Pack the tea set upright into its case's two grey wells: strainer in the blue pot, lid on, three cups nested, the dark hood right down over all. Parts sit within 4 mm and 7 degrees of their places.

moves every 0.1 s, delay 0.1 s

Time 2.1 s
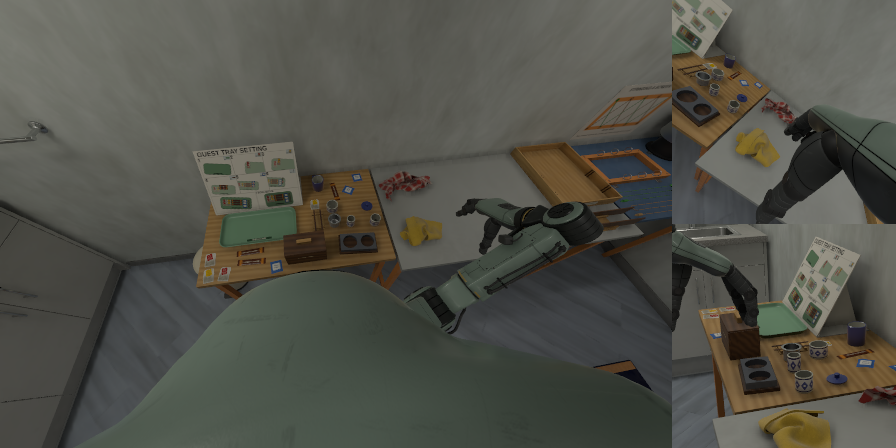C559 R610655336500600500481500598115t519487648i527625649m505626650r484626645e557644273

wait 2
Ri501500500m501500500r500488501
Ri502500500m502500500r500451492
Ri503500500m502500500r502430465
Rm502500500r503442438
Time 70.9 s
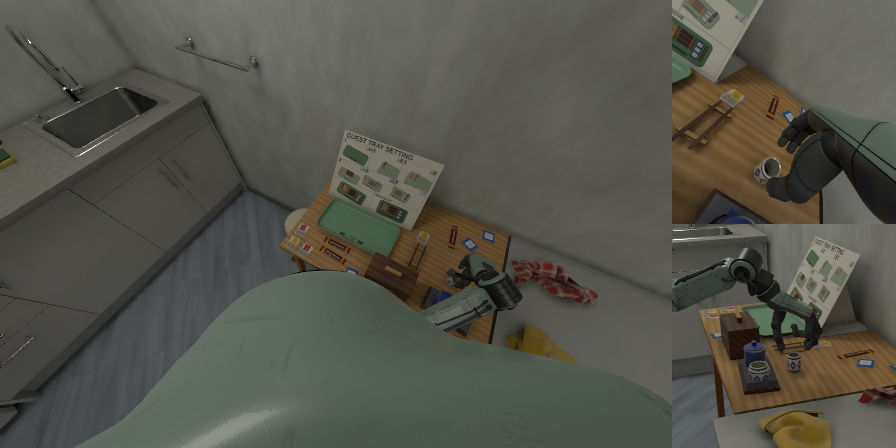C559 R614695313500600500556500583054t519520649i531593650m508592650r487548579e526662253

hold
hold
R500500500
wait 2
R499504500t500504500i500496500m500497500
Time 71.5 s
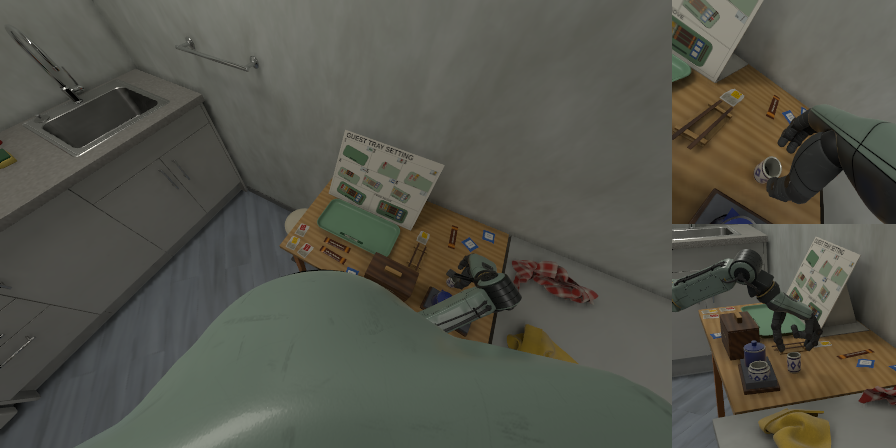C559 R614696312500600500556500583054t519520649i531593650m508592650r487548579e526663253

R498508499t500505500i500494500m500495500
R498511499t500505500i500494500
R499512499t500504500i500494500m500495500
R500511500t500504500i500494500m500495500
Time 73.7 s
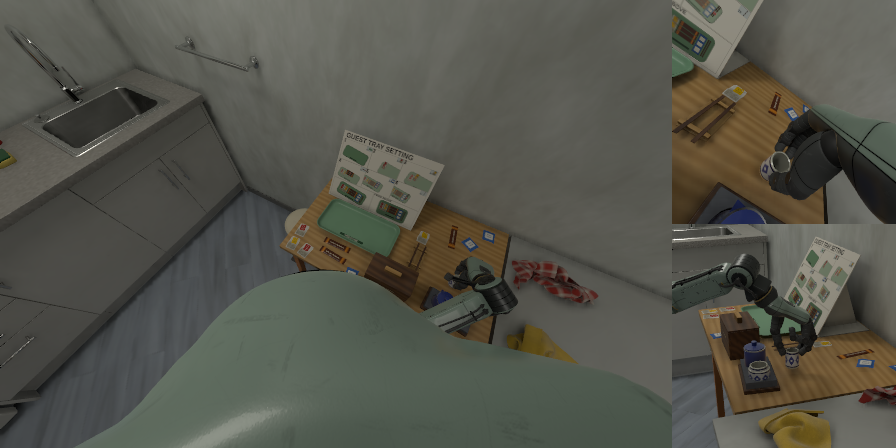C559 R614697310500600500556500583032t519528648i532579651m508579650r487549574e524663251

R497466467t502505500i499495499r500500499
R496470461
R496478458
R497491460
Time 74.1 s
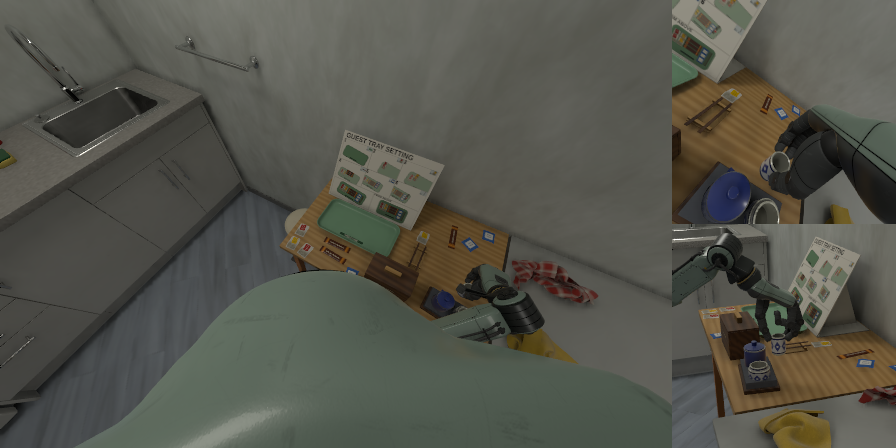C559 R612683297501600501556499583032t519528649i531578651m508579650r487549573e524663249

R498502466
R498509478
R498511490
R499509496
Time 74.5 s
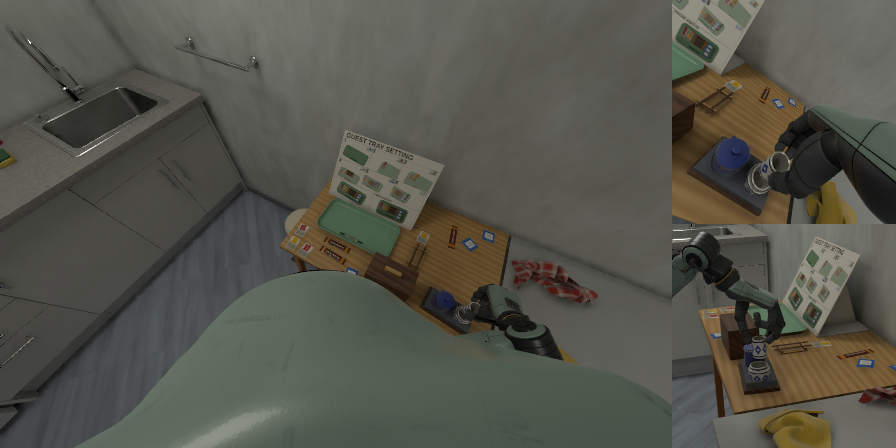C559 R611682283500600501556499583032t520528649i531578651m508579650r487549573e522664245

R500505498
R501502499
hold
R500500500
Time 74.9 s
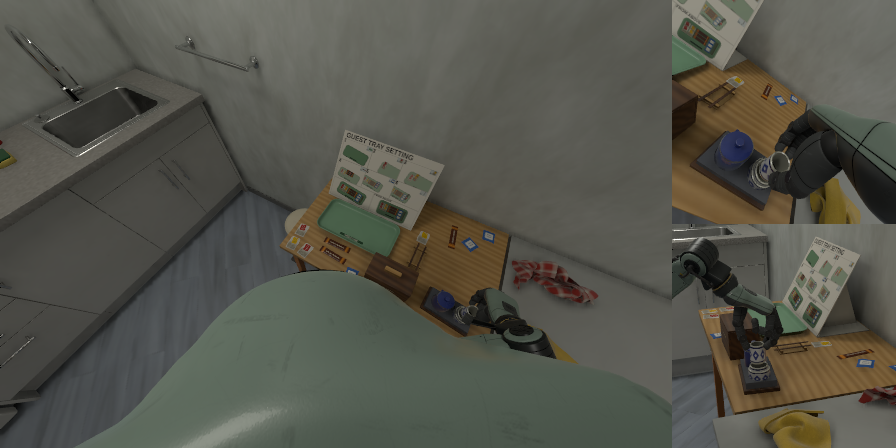C559 R611685281500600500556500583032t520528649i531578651m508579650r487549573e521664245

hold
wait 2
R501501500501500501500
R502502500
R501503500501500501500
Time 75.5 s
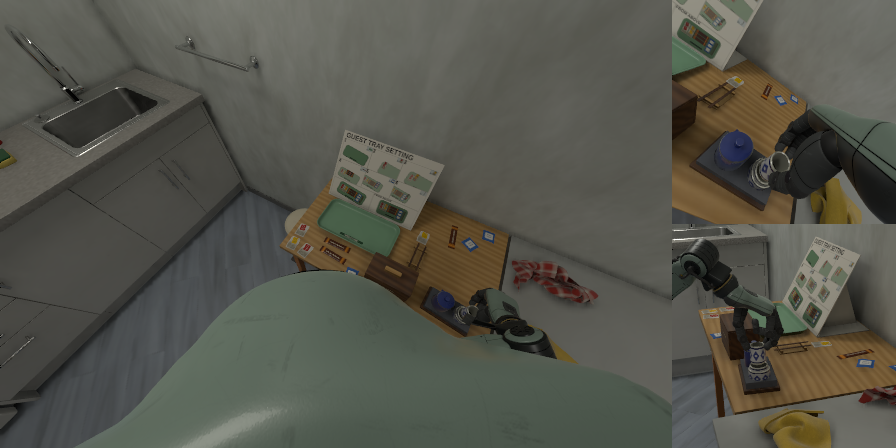C559 R611686281499600501556500583032t520528649i531578651m508579650r487549573e521664245

R500505500
R500506500
R500507500
R500510500
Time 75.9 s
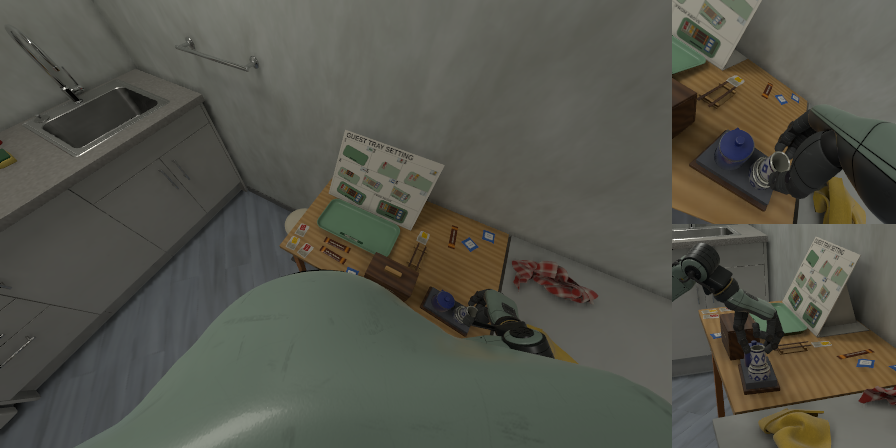C559 R612688281498600501556500583032t520528649i531578651m508579650r487549573e521664244

R500513500
R499515500
R499515500
R499512500
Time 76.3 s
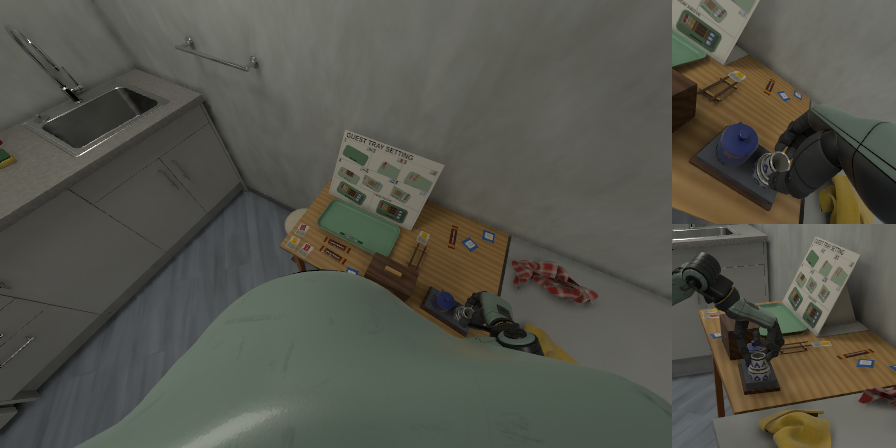C559 R612694281498600501556500583032t520528649i531578651m508579650r487549573e519664244

R500507500
R500503500
hold
R500501500
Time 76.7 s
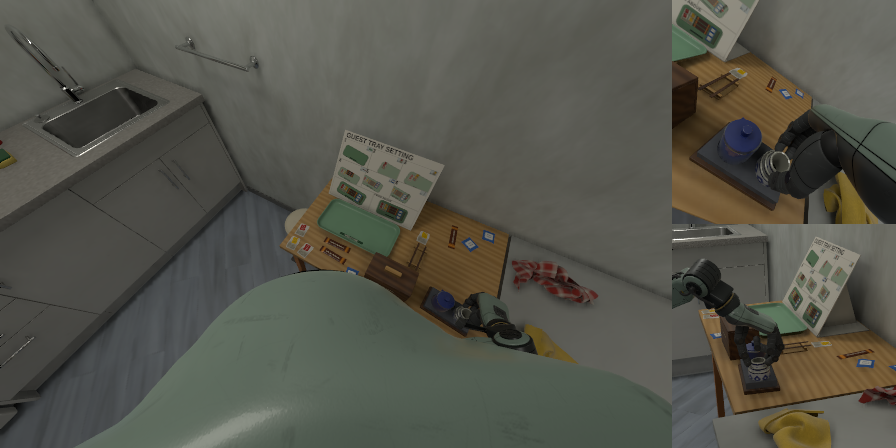C559 R612697281498600502556499583032t520528649i531578651m508578649r487549573e518665244

hold
Rt501504499i499496499
R500502500t500501500i500499500
Rt500499500i500501500m500501500
hold
R500501500i500501500m500502501
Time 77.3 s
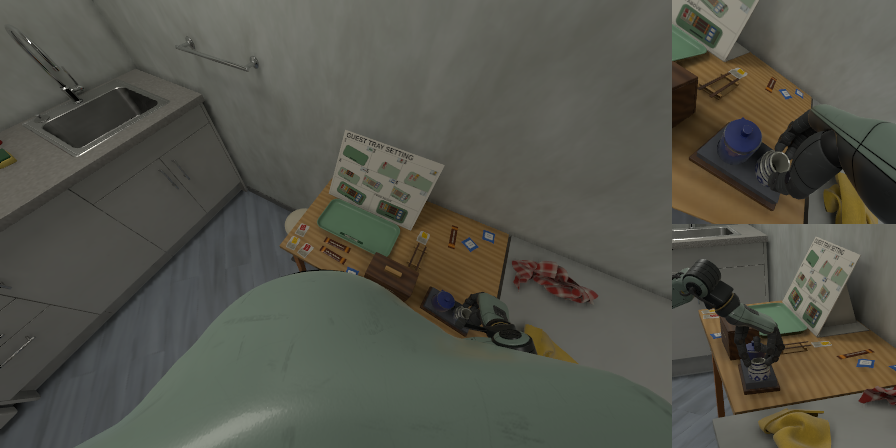C559 R612697282499600502556499583033t520526649i531579651m508578649r487549573e518665244

R500497500t500499500i500501500m500503501
R499491500t500497500i500503500m500505501
R497481502t500494499i500508499m500508500r500500502
R491474505t500496499i499509499m500507500r500499504
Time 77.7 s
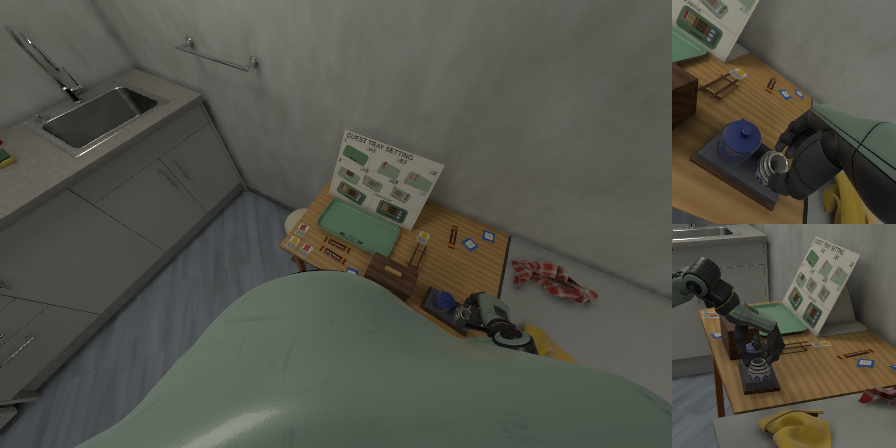C559 R611695281499600502556500583037t520525649i531581651m508581650r487549573e518665244

R480472511500499500500t500499500i499506500r500499505
R469473518500498500500t500502500i500502500
R461476523499498500500t500503500r500500502
R457480524499498500500i500499500
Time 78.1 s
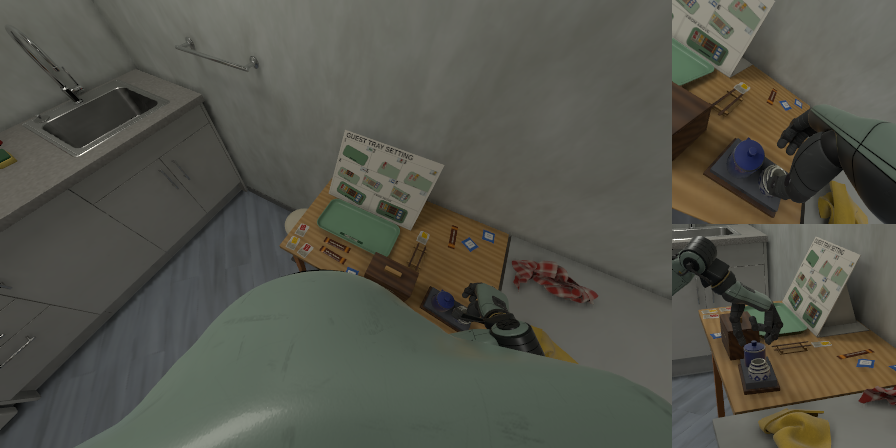C559 R603683286499600501555499584048t519522649i531589650m508588650r487548578e516665245

R456483525r500500501
R455486526501498501500
R454489526
R455491526500499501500
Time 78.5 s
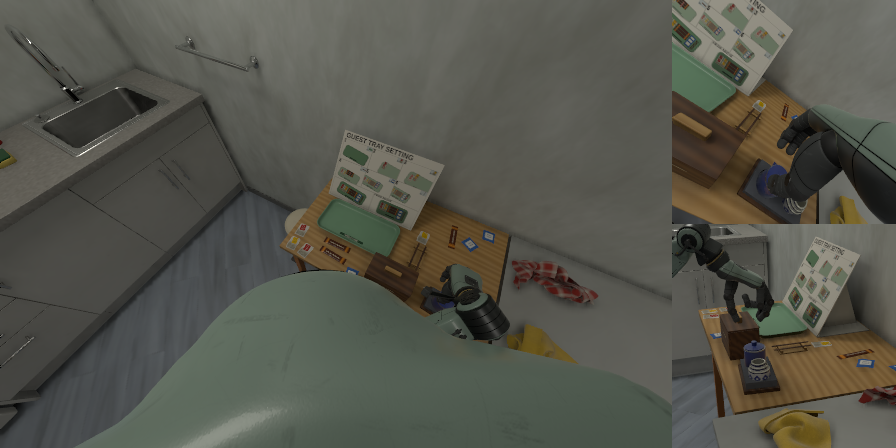C559 R584675297500600500553500585045t520524649i531588650m508588650r487548579e505666244

R455494526500499500500
R456498525500498500500
R460505522500497501500
R466512519501497501500
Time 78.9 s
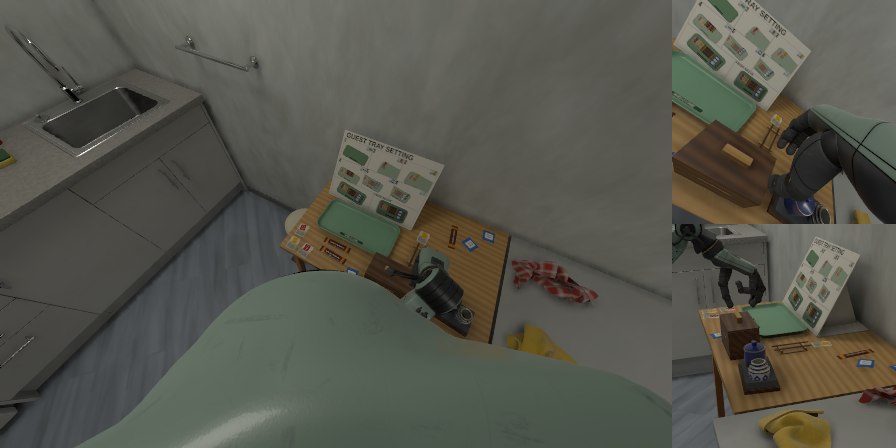C559 R564673308501600499551500586045t520524649i531588650m508588650r487548579e497666239

R478515513
R489514506
R496510503500499500500
R499506501
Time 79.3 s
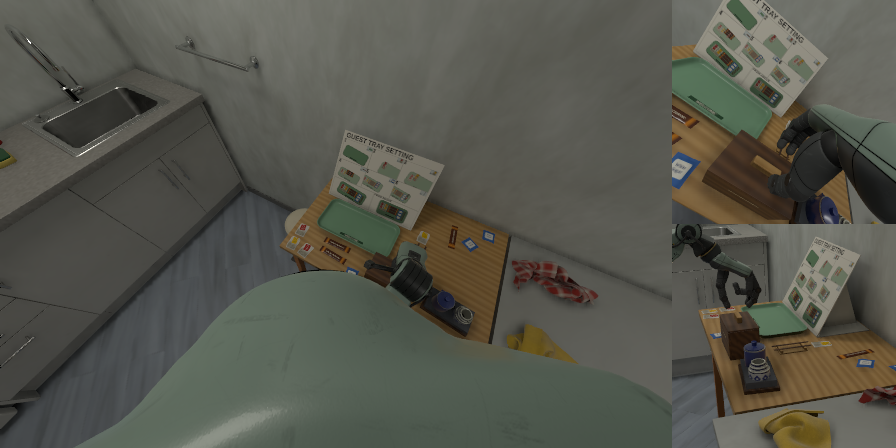C559 R554678314500600500549500587045t520524649i531588650m508588650r487548579e492665233

R500502501
R500501500
hold
hold
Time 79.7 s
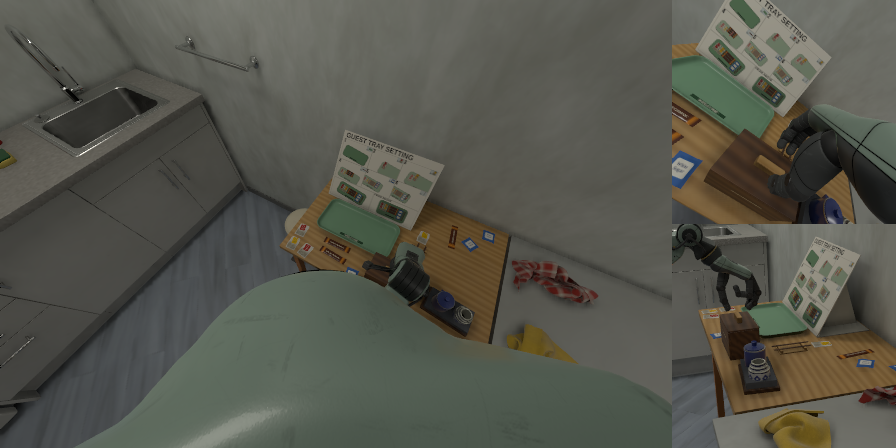C559 R553680314500600500548500588045t520524649i531588650m508588650r487548579e491665232

hold
R498505500t500503500i500496500m500497500
R497510499500501500500t500506500i500492500m500493500
R497514499t500509500i500489500m500491500
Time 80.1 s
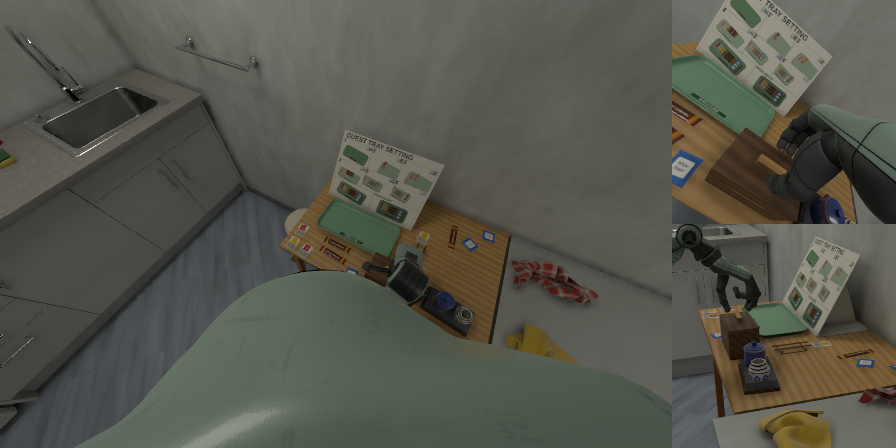C559 R553681314500600500549500587042t520525649i531586650m508587650r487548579e490665232

R498516499t500511500i500489500m500490500
R500513500t500510500i500489499m500489500
R500509500t500510500i500493499m500490500
R500506500t500503500i500499500m500495500
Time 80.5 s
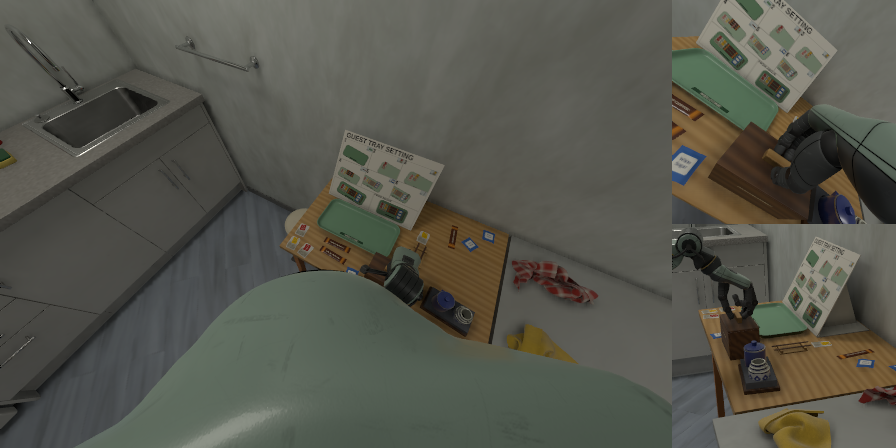C559 R552687314500600500549500587016t520538649i531573650m508573650r487548579e488664229

Rt500499500i500499500m500499500
Rt501509497i499494498m500495497r500500499
Rt502519493i498489496m499490495r500500496
Rt503525490i498487495m499488494
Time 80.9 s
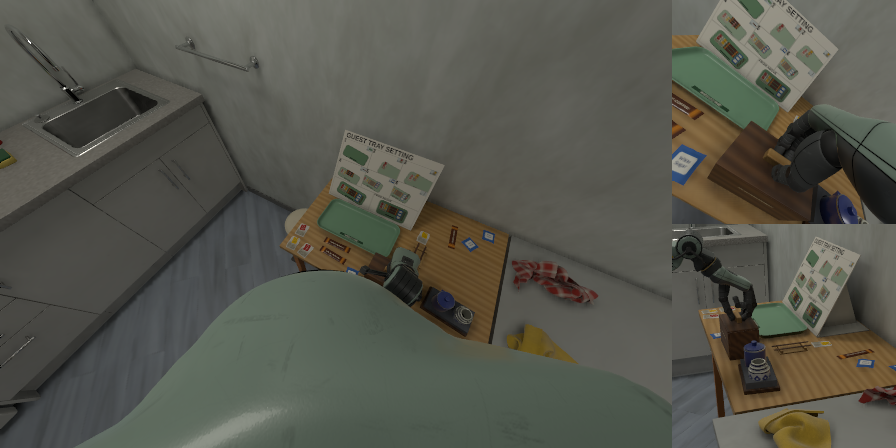C559 R552688314500600500549500587012t520540648i531571650m508571650r487548579e487664228

Rr500500496
Rt503525490i498486495m499487494r500500497
Rt503526490r500500497
Rr500501497
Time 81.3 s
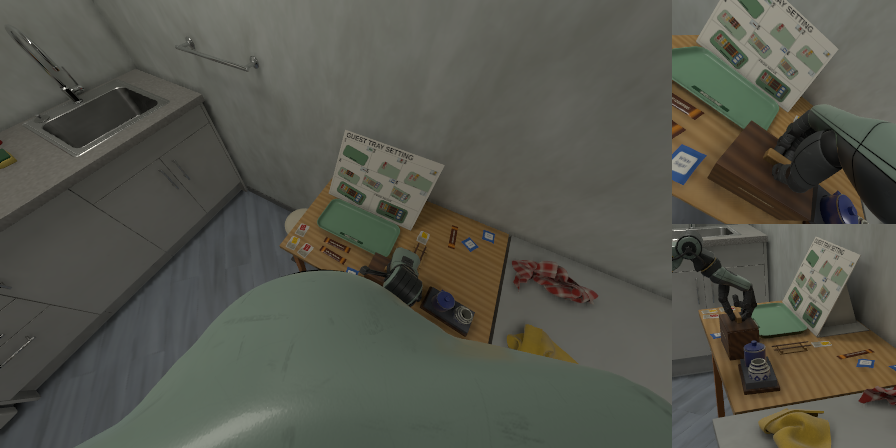C559 R552688314500600500549500587010t520541648i531570649m508570649r487549574e487664228

Rt502525490i497487495r500501497
R500499500t502524492i497488496m499488495r500501497
R501494500
R503486499t503523492r500501498
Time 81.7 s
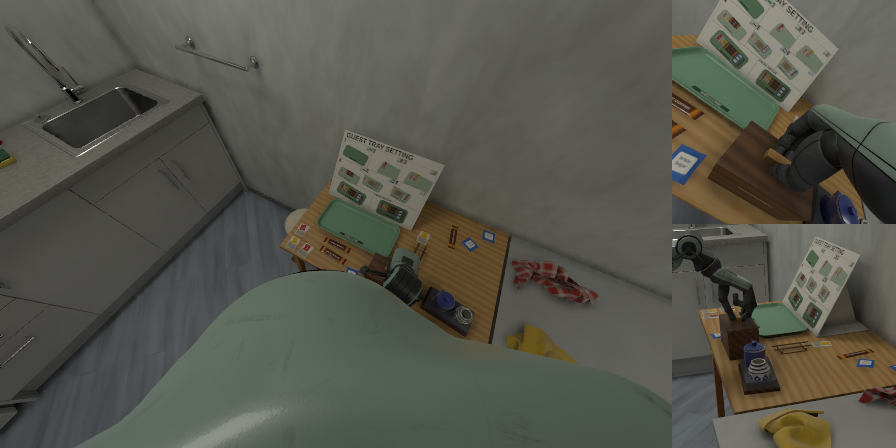C559 R552688314500600500549500587010t520541648i531570650m508570650r487550570e487664228

R509476498500501500500t502521493m500489495
R517468497500502500500t502520493i498489496m500490495r500501498
R527463495500503501500t502519493r499501499
R536462493500504501500t502518494i499490497m499491496
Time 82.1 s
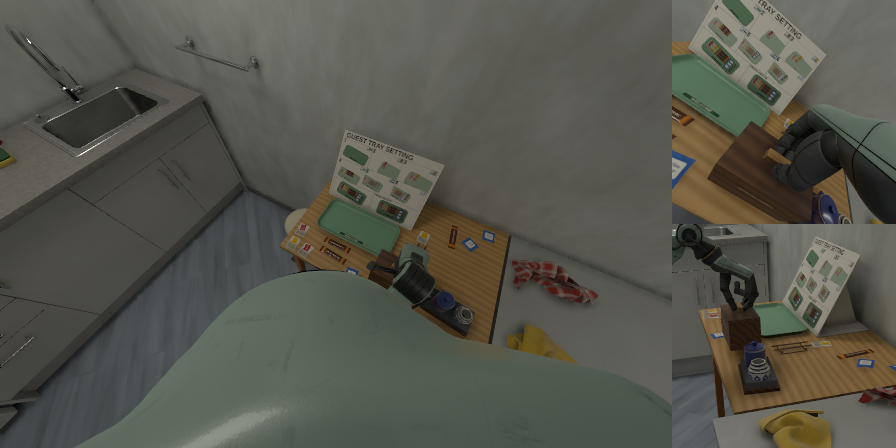C559 R558677313500600500551500586010t520541648i530570650m508570650r487551568e492665234

R542465490500504500500
R545469487499504500500
R546475483499504500500
R547480480499503499500
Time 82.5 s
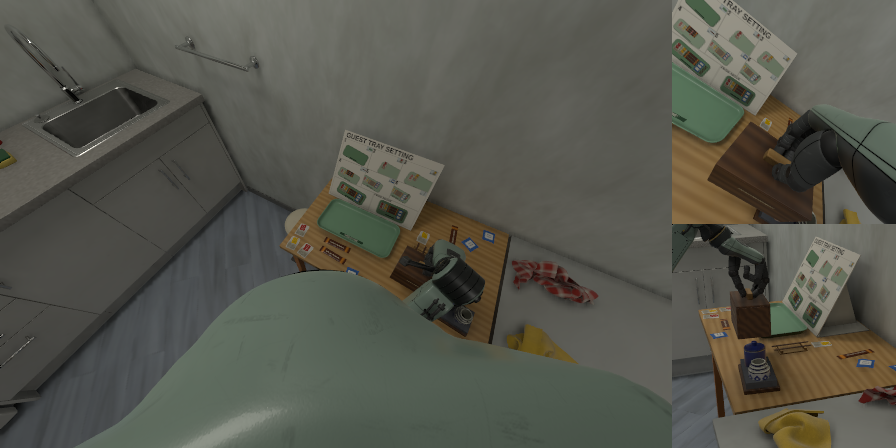C559 R576663308499600500556500583010t520541648i531570650m508570650r486551567e508666247

R547485475500502499500t502517494i498491496
R544489471500501500500
R538495469m500492496
R530501470t502518494m500491496
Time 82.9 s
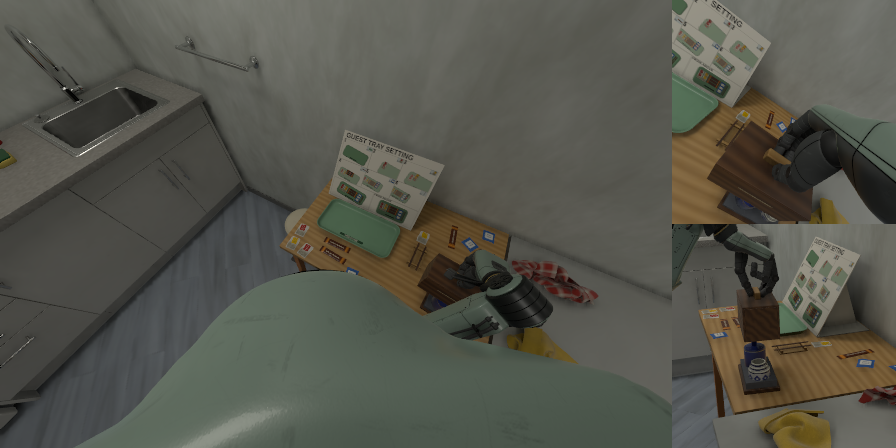C559 R596657297499600501558500582011t520540648i531570650m508570650r486551567e525663251

R519506479499499499500t502520493i498489496m500490495
R509508490t502521492
R503507497
R501504499
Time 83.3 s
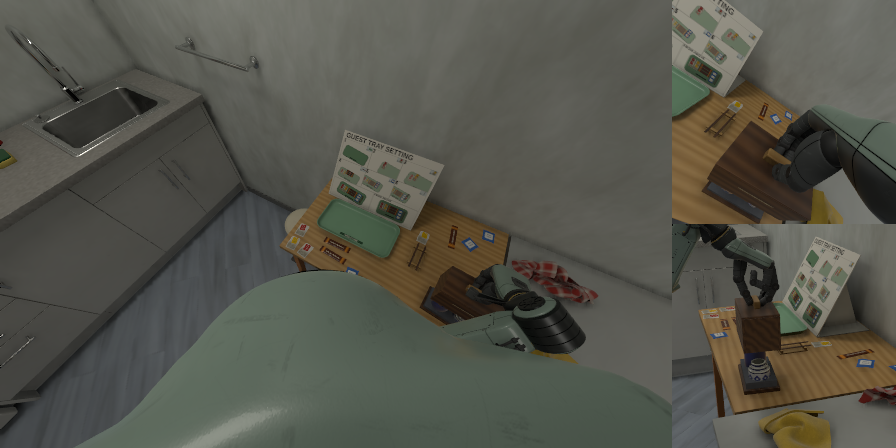C559 R603660289500600500557500582010t520541648i531570649m509570650r486551567e530662248

R501502499m498489495
Rt502522492
Ri498488496m499489495
hold
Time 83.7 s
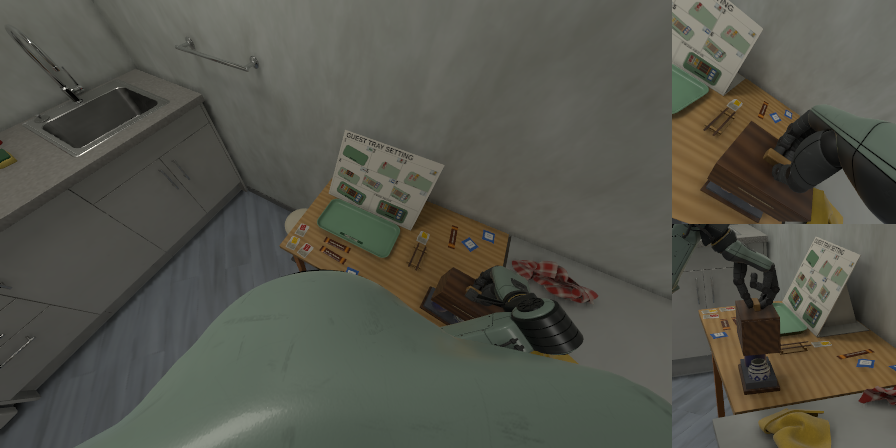C559 R604661289500600500557500582010t520541648i531570649m508570650r486551567e529662248

hold
hold
hold
R499507497
R497515496501500500500t502521493i498489496
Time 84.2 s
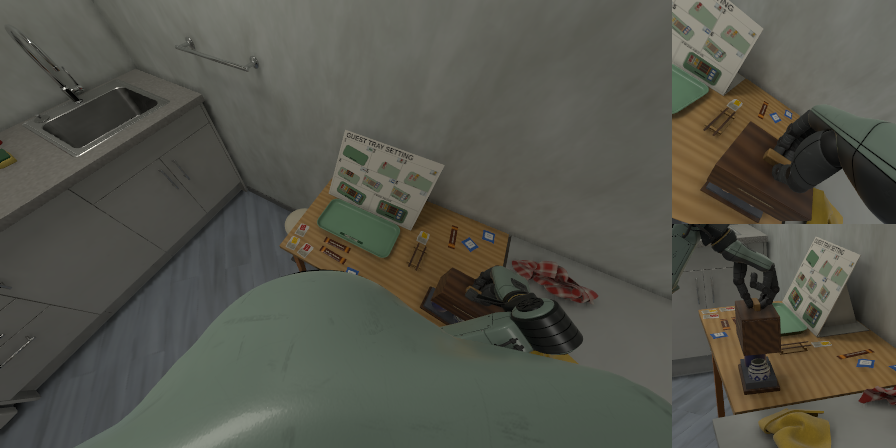C559 R604661289500600500557500582010t520541648i531570650m508570650r486551567e529662248

R497521496
R498524497501501499500
R499526499
R499525500501500500500
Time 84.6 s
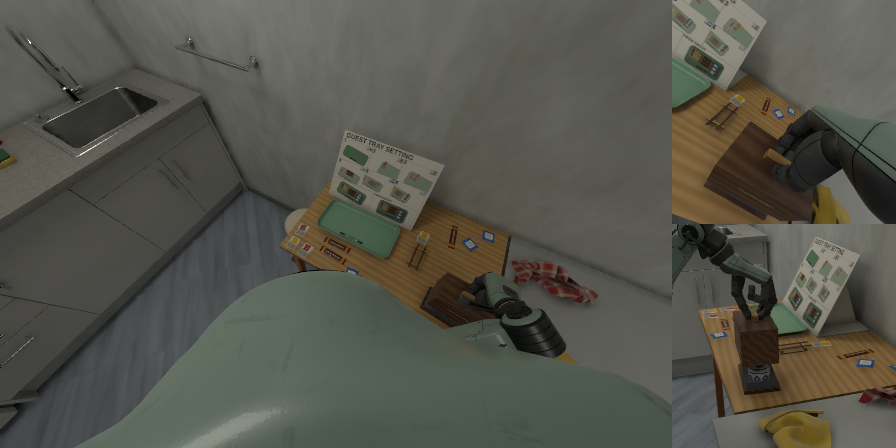C559 R603670287500600501557499582010t520540648i531570650m508570650r486551567e522664246

R500519500t502520493i497490496m499490495
R500513500
R500510500
R500508500
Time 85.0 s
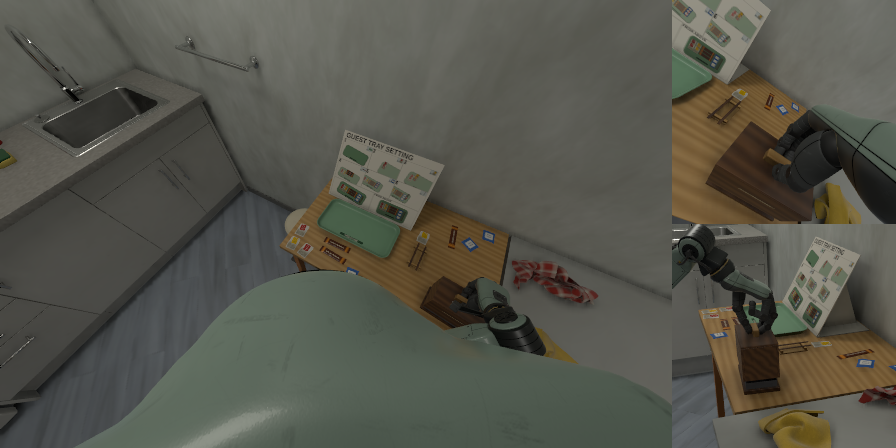C559 R603679287500600502557498582010t520540648i530570650m508570649r486551567e516665245

R499507500t503521493i499489496
R500508500
R500508500
R500507499
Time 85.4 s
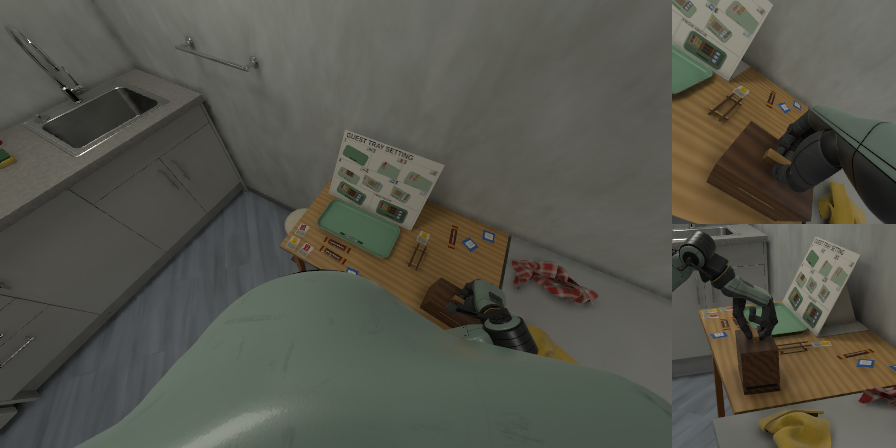C559 R603683287500600502557498582010t520540648i531570650m508570649r486551567e514665245

R500504499
hold
R499500500
hold
Rt502516495i498492497m499492497
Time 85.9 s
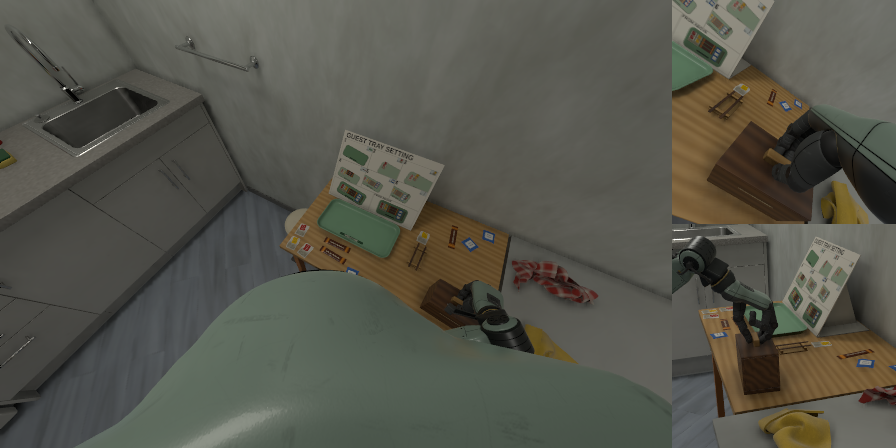C559 R603685287500600502557498582010t520540648i531570650m508570649r486551567e513665245

Rt500505499i499497499m500497499
Rt500499500i500501500m500501500
hold
R500500500t500499500i500501500
Rm500501500
R500499500t500497500i500502500m500503500
R500494500t500492500i500508500m500508500r500499503
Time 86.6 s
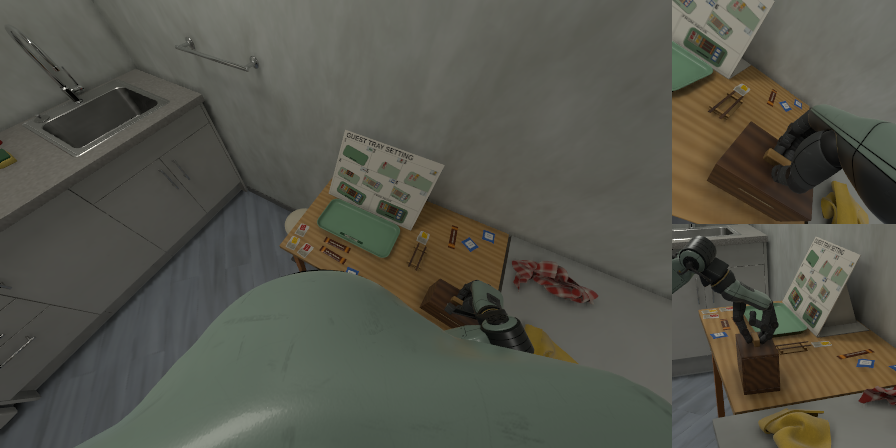C559 R603685287500600502557498582015t519539648i531572650m508573650r486551567e513665245

R500488500t500489500i500512500m500510500r501498507
R500479500t500489500i500512500m500511500r501497508
R498471499t500489500i500511500m500511500r500498508
R494464496t500489500i500510500m500511500
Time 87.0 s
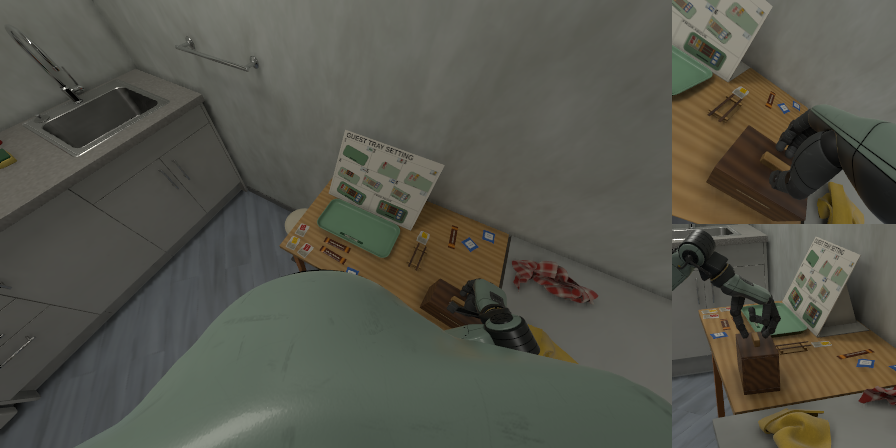C559 R603680287500600502557498582036t519528648i531584650m508583650r487549574e516665245

R488462492t500489500i500510500m500511500r500500503
R486469491t500489500i500511500m500511500
R487481492t500489500i500511500m500511500
R492492495t500489500i500511500m500511500r500500501
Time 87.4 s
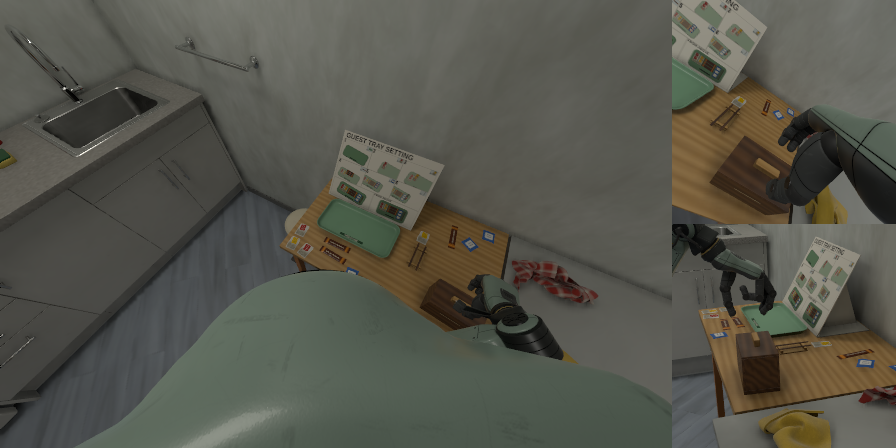C559 R599665284501600502558498582063t519515648i531597650m508597650r486548579e521664245

Rt500490500i500510500m500510500
R500500500
hold
hold
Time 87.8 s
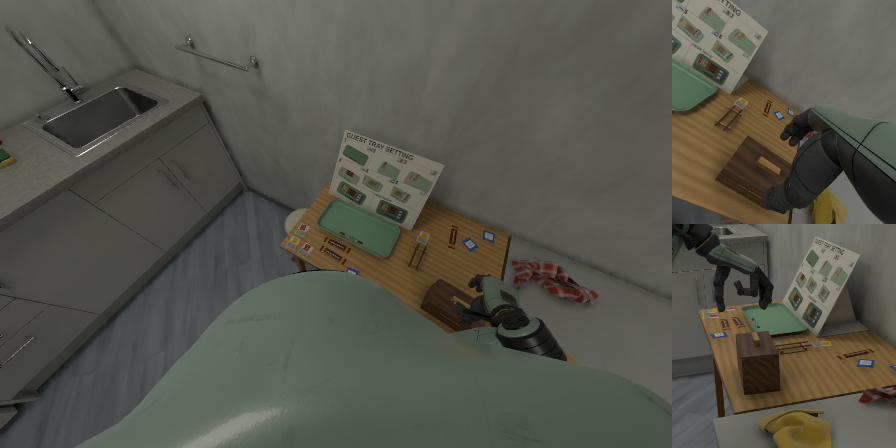C559 R597663283500600502557498582089t519502648i531610650m508610650r487548580e521664245

hold
hold
hold
hold
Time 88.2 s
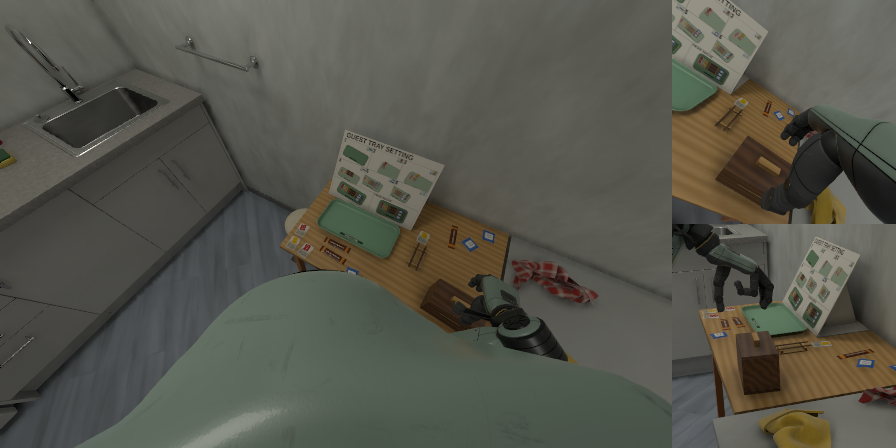C559 R597663283500600502557498582090t519501648i531611650m508611650r487548580e521664245

hold
hold
hold
hold
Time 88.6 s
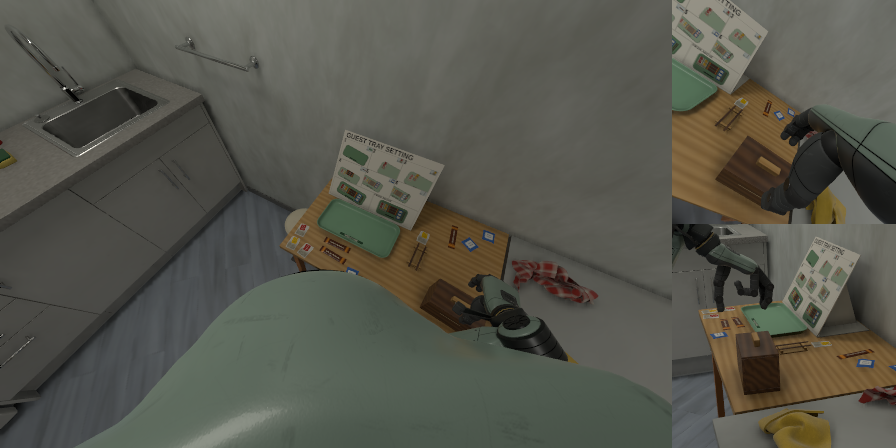C559 R597663283500600502557498582090t519501648i531611650m508611650r487548580e521664245

done
